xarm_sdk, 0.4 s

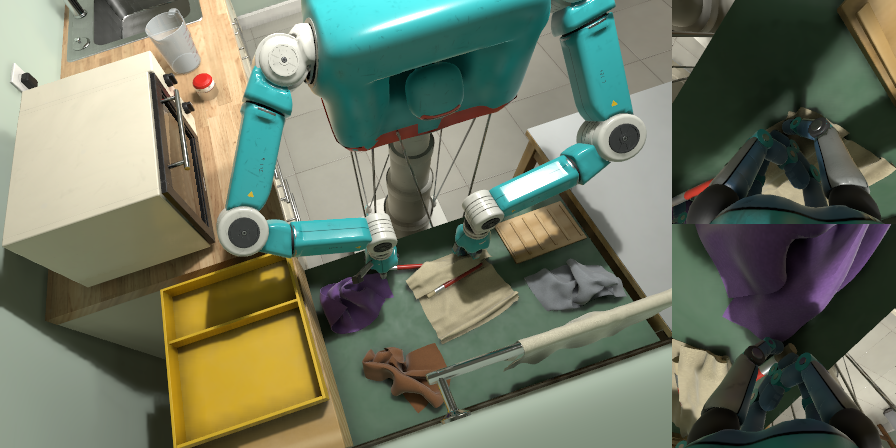R 293 -179 774, 0 1 -100, -98 21 0, 10, tips 0 -10 125, -17 0 78, 0 14 126, 11 0 101. L 309 49 763, 1 -1 -100, -5 100 -1, 5, tips 0 7 120, -18 0 77, 0 -12 123, 11 0 98. Base. Camera 670 -264 1773, -48 0 -88, 25 96 -14
right.set_servo_cartesian([292.7, -179.2, 773.9, 179.8, 0.4, -101.9])
right.set_gripper_position(68)
right.move_thumb(0.0, -10.0, 124.6)
right.move_index(-17.2, 0.0, 78.5)
right.move_middle(0.0, 13.6, 125.5)
right.move_ring(10.8, 0.0, 101.4)
left.set_servo_cartesian([308.7, 48.6, 763.0, -179.7, 0.4, -177.0])
left.set_gripper_position(35)
left.move_thumb(0.0, 7.0, 120.3)
left.move_index(-17.5, 0.0, 77.0)
left.move_middle(0.0, -11.7, 123.3)
left.move_ring(11.1, 0.0, 98.2)
base.move(0.0, 0.0, 0.0)

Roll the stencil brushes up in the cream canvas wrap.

right.set_servo_cartesian([288.0, -187.7, 776.1, 179.7, 0.4, -104.4])
right.set_gripper_position(0)
right.move_thumb(0.0, -4.9, 122.3)
right.move_index(-17.6, 0.0, 79.4)
right.move_middle(0.0, 6.1, 122.1)
right.move_ring(13.6, 0.0, 98.4)
left.set_servo_cartesian([309.7, 58.4, 760.9, -180.2, 0.4, -176.9])
left.set_gripper_position(26)
left.move_thumb(0.0, 6.9, 120.3)
left.move_index(-17.3, 0.0, 79.2)
left.move_middle(0.0, -9.9, 122.8)
left.move_ring(15.0, 0.0, 93.0)
base.move(0.3, 0.0, 0.0)
